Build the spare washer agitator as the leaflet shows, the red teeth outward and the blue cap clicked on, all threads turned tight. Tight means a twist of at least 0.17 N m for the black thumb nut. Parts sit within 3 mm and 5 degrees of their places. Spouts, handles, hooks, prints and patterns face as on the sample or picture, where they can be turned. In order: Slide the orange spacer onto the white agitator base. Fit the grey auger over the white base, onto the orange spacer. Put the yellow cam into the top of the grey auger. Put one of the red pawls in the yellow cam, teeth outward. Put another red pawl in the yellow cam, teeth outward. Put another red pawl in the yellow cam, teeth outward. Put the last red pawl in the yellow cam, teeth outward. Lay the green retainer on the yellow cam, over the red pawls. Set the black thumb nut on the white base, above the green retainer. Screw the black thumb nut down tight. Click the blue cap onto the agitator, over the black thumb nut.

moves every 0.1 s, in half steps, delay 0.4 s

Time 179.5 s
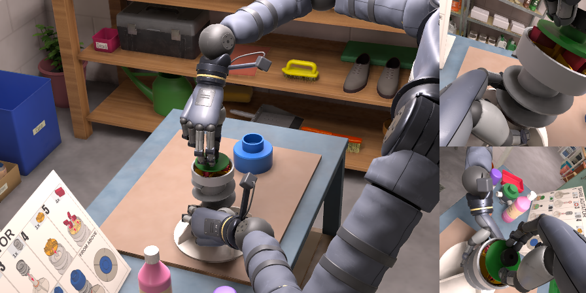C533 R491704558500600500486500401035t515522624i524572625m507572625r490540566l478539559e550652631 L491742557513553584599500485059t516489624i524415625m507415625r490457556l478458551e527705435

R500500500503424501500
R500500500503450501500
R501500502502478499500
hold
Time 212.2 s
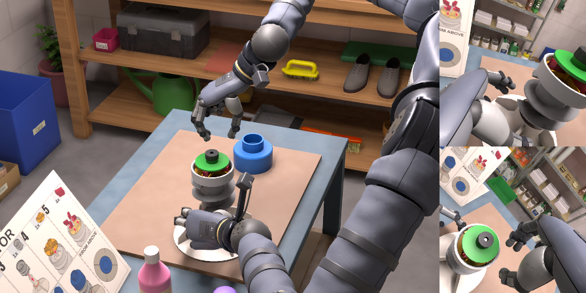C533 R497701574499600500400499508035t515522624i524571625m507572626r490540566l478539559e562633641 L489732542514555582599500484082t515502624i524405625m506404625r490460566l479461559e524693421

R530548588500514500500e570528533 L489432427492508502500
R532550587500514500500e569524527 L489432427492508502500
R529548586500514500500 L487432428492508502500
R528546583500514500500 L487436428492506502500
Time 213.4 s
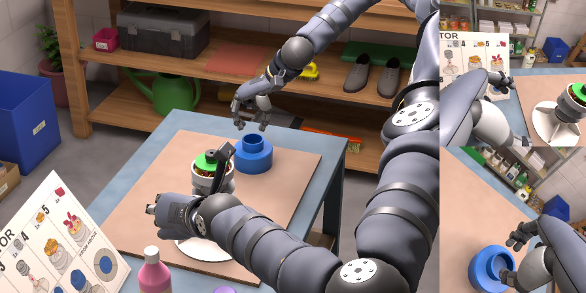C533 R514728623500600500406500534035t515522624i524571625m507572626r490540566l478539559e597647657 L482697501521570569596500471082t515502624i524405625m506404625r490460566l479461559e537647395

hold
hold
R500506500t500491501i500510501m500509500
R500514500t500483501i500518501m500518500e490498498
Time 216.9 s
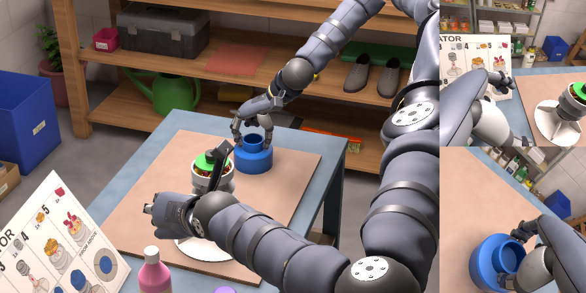C533 R514741625500600500407500536046t515515624i524576625m506576625r490540562l479539556e595653656 L482695499522570568595500470082t515502624i524405625m506404625r490460566l479461559e540645394

R499486498r500501498l500501498
R498472496500496500500
R496454488500488500500
R493436479500478500500r500501499l500501499e512462505
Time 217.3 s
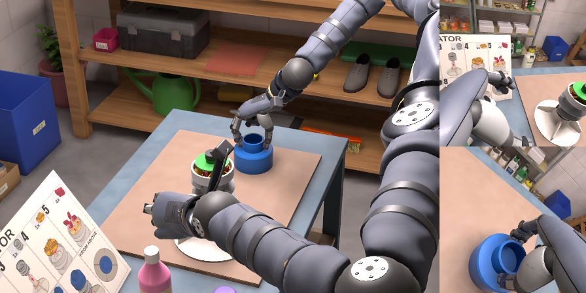C533 R514741625500600500407500536046t515515625i524576625m507576625r490540559l479539553e595653656 L482695499522570568595500470082t515502624i524405625m506404625r490460566l479461559e540645394

R490422467500470500500
R487416457502466499500
R486414447502464499500r499501499l500501499
R482416440502462499500
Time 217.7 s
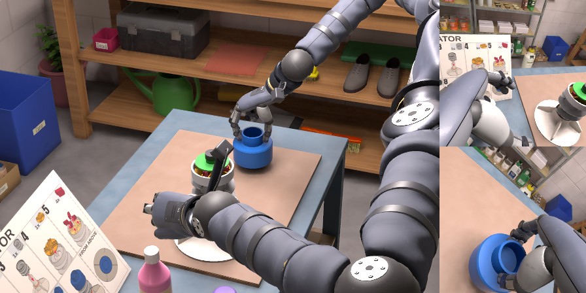C533 R514734624500600500405500531046t515515625i524576625m507576625r490541558l479540552e597650657 L482695499522570568595500470082t515502624i524405625m506404625r490460566l479461559e540645394

R479418434500462500500e476454492
R478422432500462500500e469450489
R478426428503462501500
R476430424503462501500
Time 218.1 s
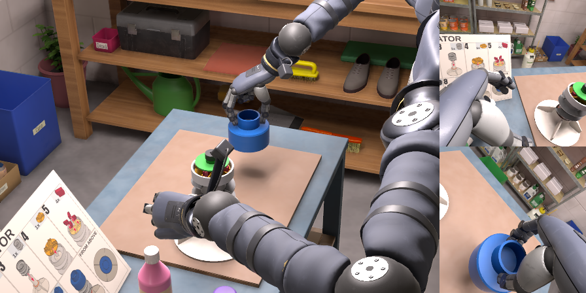C533 R510714612500600502400500502046t515515625i524576625m507576625r490542556l478542551e596639657 L482695499522570568595500470082t515502624i524405625m506404625r490460566l479461559e540645394

R474434421500460500500
R473436419500460500500
R472442417500462500500e442462467
R473448415500464500500e441468465
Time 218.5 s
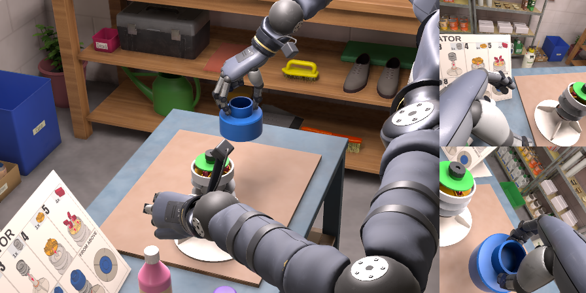C533 R506700599499600503403500477046t515515625i524576625m507576625r490542556l478542551e591632655 L482695499522570568595500470082t515502624i524405625m506404625r490460566l479461559e540645394

R471456416498464501500e440480464
R471468418497464499500e437490461
R473482426497468499500
R474496437497472499500
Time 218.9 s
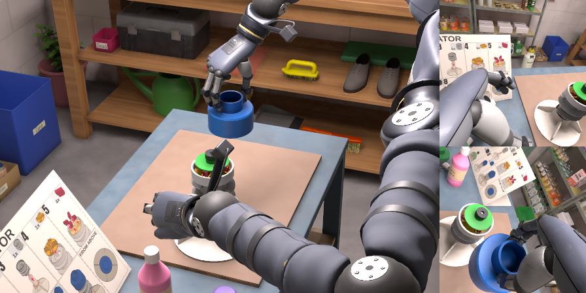C533 R500687582499600503413500450046t515515625i524576625m507576625r490542556l478542551e579624649 L482695499522570568595500470082t515502624i524405625m506404625r490460566l479461559e540645394

R479510452497478499500
R483518468497486499500t503523495m499489497r500501499
R490518481499492498500
R495514491499496498500
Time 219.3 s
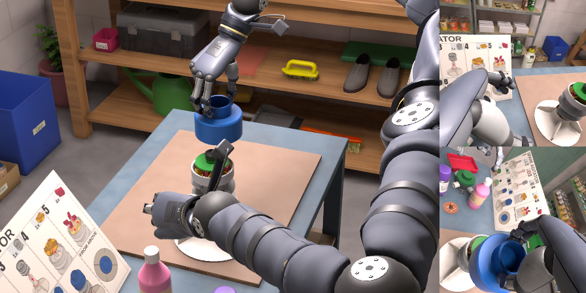C533 R494681565499600502428500430046t515515625i524576625m507576625r490542556l478542551e566621641 L482695499522570568595500470082t515502624i524405625m506404625r490460566l479461559e540645394

R498506496
hold
R500500500
hold
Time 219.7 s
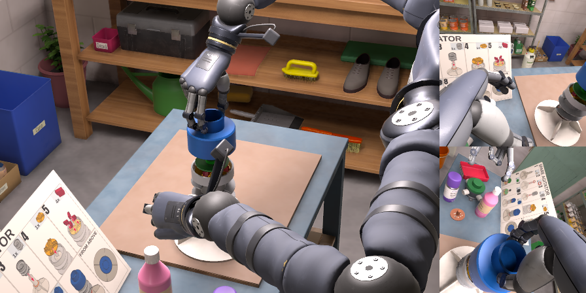C533 R491685558500600501436501424046t515515624i524576625m506576625r490543556l478542550e558625636 L482695499522570568595500470082t515502624i524405625m506404625r490460566l479461559e540645394

hold
R501502502
R501506502498500501500t501523496
R501514502
R500522500
R500530500e494510497
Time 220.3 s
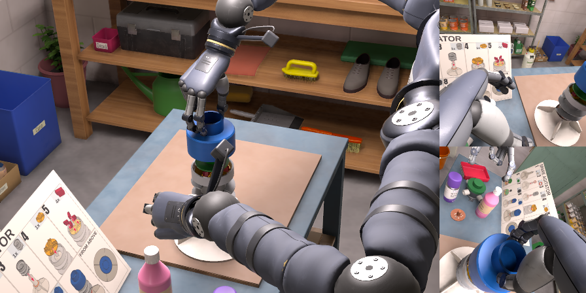C533 R491686558500600500436500423046t516515624i524576625m506575625r490543555l478542550e558626636 L482695499522570568595500470082t515502624i524405625m506404625r490460566l479461559e540645394

R500534500e495512498
R500532500e495512498
R502526499e495512498
R500518500e497508499
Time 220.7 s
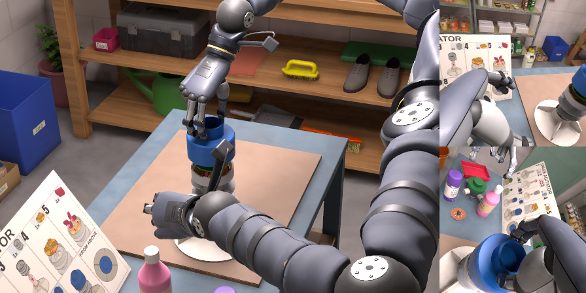C533 R491689558500600499436499424046t515515624i524576625m506575625r490543555l478542550e558627636 L482695499522570568595500470082t515502624i524405625m506404625r490460566l479461559e540645394

R500514500e496504497
R500510500
hold
Rt500523496
